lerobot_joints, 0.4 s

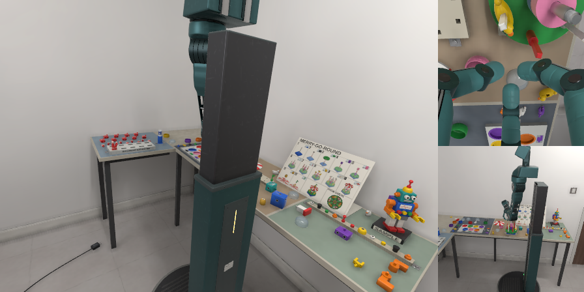R joints 68 10 101 -31 -88 -129, 177 -383 968, 2 1 -100, 56 83 3, 17, tips 0 -17 152, 14 8 151, -14 8 151. Torso joints 831. Base. Camera -635 488 1391, 73 -60 -32, -61 -79 9
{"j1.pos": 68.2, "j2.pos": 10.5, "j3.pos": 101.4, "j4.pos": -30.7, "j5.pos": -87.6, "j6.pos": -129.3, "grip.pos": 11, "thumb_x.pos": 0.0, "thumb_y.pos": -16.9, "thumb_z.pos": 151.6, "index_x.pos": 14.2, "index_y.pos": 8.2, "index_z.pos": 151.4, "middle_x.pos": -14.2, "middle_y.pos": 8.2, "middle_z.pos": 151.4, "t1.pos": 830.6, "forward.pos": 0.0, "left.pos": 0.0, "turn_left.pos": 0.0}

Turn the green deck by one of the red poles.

{"j1.pos": 63.8, "j2.pos": 9.2, "j3.pos": 99.6, "j4.pos": -40.7, "j5.pos": -100.6, "j6.pos": -106.4, "grip.pos": 13, "thumb_x.pos": 0.0, "thumb_y.pos": -17.9, "thumb_z.pos": 152.6, "index_x.pos": 16.0, "index_y.pos": 8.7, "index_z.pos": 152.0, "middle_x.pos": -16.1, "middle_y.pos": 8.7, "middle_z.pos": 152.0, "t1.pos": 830.6, "forward.pos": 0.1, "left.pos": 0.0, "turn_left.pos": 0.0}
